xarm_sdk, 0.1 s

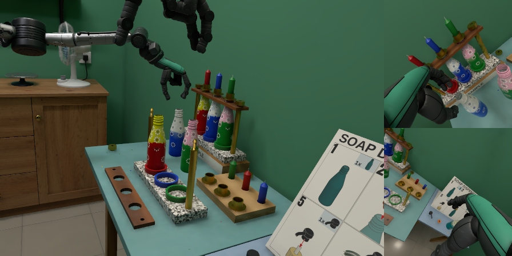R 473 -302 419, 0 1 -100, 100 0 0, 96, tips 15 -12 123, 24 105 124, 6 106 125, -10 40 66, -21 39 59. L 726 203 221, 12 -1 -99, -99 9 -12, 40, tips 15 -20 124, 24 -74 125, 7 -75 126, -10 -40 66, -22 -39 59. Base. Camera 315 -714 435, 45 84 -31, 89 -44 9
right.set_servo_cartesian([472.5, -301.6, 419.0, -180.0, -0.4, 90.0])
right.set_gripper_position(850)
right.move_thumb(15.0, -12.3, 123.0)
right.move_index(23.7, 105.4, 124.3)
right.move_middle(6.1, 106.3, 125.3)
right.move_ring(-10.0, 40.4, 66.3)
right.move_little(-21.1, 38.8, 59.4)
left.set_servo_cartesian([726.5, 203.3, 221.4, -172.9, 0.3, -95.4])
left.set_gripper_position(353)
left.move_thumb(15.0, -19.6, 124.2)
left.move_index(23.9, -74.1, 125.4)
left.move_middle(6.6, -74.7, 125.6)
left.move_ring(-10.0, -40.3, 66.0)
left.move_little(-21.5, -38.8, 59.4)
base.move(0.0, 0.0, 0.0)

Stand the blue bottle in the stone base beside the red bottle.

right.set_servo_cartesian([472.4, -301.6, 418.8, -180.0, -0.4, 90.0])
right.move_thumb(14.9, -12.0, 123.1)
right.move_index(23.1, 105.6, 124.3)
right.move_middle(5.9, 106.3, 125.3)
right.move_ring(-10.2, 40.0, 65.6)
right.move_little(-21.6, 38.5, 60.0)
left.set_servo_cartesian([740.1, 199.5, 215.1, -169.0, 0.4, -90.9])
left.set_gripper_position(350)
left.move_thumb(15.3, -19.6, 124.2)
left.move_index(23.9, -73.6, 125.3)
left.move_middle(6.7, -74.8, 125.6)
left.move_ring(-10.0, -40.3, 66.2)
left.move_little(-21.5, -38.9, 59.4)
